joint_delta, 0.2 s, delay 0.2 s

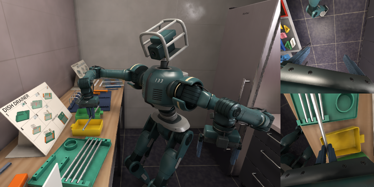R joints 93 47 -90 106 -81 91 10, 427 -180 133, -9 7 -99, 75 -65 -11, 9. L joints 114 120 -91 133 -85 113 -131, 197 460 172, 0 0 -100, -57 82 0, 110. Torso joints 364. Base. Camera 728 644 604, -59 -72 -35, -78 62 3

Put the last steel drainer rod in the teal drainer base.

R483319504363493482566491 L500500500500500500499500 B500500500
